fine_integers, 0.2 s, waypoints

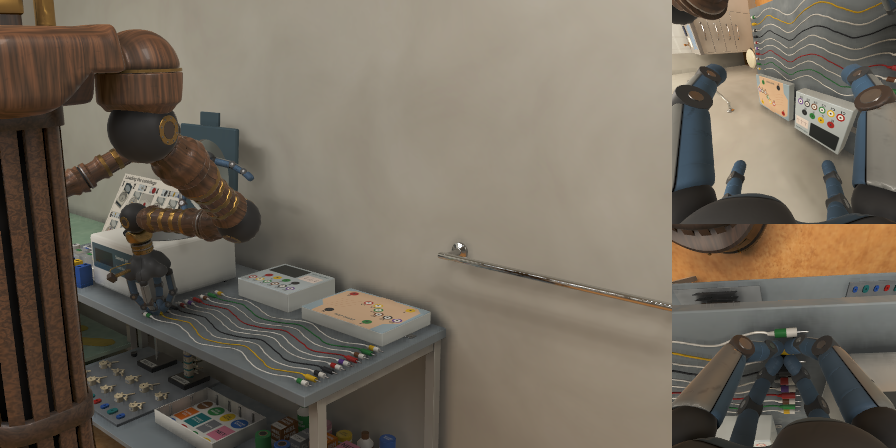R 436 323 22, 17 0 -99, 74 67 12, 9, tips 0 -14 177, 15 -1 178, -2 15 178, -16 1 177. L 628 257 321, 9 -74 -67, -69 44 -57, 195, tips 0 110 179, 110 0 179, 0 -110 179, -110 0 179. Base. Camera -650 -1413 755, 71 66 -24, 68 -73 -1
43570,32288,2163,12194,27222,987,916,0,-1403,17686,1515,-119,17770,-188,1473,17751,-1572,73,17732,62835,25679,32083,10459,-24695,11391,19540,0,10970,17885,10979,0,17881,0,-10981,17880,-10981,0,17880,0,0,0

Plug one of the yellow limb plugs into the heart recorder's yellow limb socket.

43781,30950,2213,12194,27228,982,0,0,-832,17407,416,-18,17121,14,327,17108,-534,-27,17188,62829,25663,32089,10459,-24698,11389,19540,0,10970,17885,10978,0,17881,0,-10981,17880,-10984,0,17879,25,15,0
